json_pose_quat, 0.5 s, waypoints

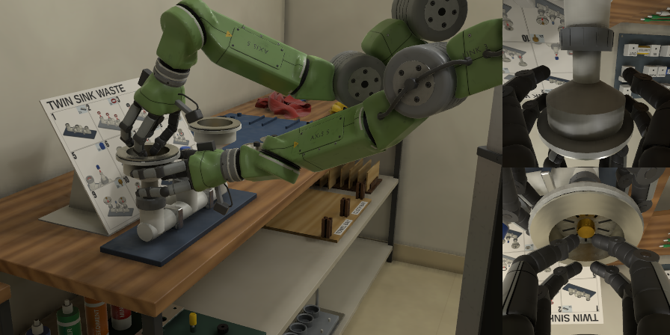R 519 -351 200, 30 -37 -88, 78 63 0, 13, tips 19 -15 146, 18 14 146, -18 12 146, -18 -13 146. L 504 -335 145, 80 -56 -21, 58 82 0, 82, tips 18 49 147, 18 -49 147, -18 -51 146, -18 51 146. Base. Camera 657 705 492, -30 -90 -31, -95 32 0
{"right": {"position": [0.519, -0.351, 0.200], "rotation": [0.219, 0.417, 0.876, -0.105], "gripper": 0.013, "thumb": [0.019, -0.015, 0.146], "index": [0.018, 0.014, 0.146], "middle": [-0.018, 0.012, 0.146], "ring": [-0.018, -0.013, 0.146]}, "left": {"position": [0.504, -0.335, 0.145], "rotation": [0.600, 0.237, 0.740, -0.190], "gripper": 0.082, "thumb": [0.018, 0.049, 0.147], "index": [0.018, -0.049, 0.147], "middle": [-0.018, -0.051, 0.146], "ring": [-0.018, 0.051, 0.146]}, "base": [0.000, 0.000, 0.000]}

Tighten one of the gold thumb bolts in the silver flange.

{"right": {"position": [0.523, -0.343, 0.206], "rotation": [0.240, 0.090, 0.966, -0.025], "gripper": 0.004, "thumb": [0.019, -0.009, 0.143], "index": [0.018, 0.006, 0.142], "middle": [-0.018, 0.003, 0.142], "ring": [-0.018, -0.003, 0.142]}, "left": {"rotation": [0.601, 0.236, 0.740, -0.190], "middle": [-0.018, -0.009, 0.139], "ring": [-0.018, 0.009, 0.139]}}
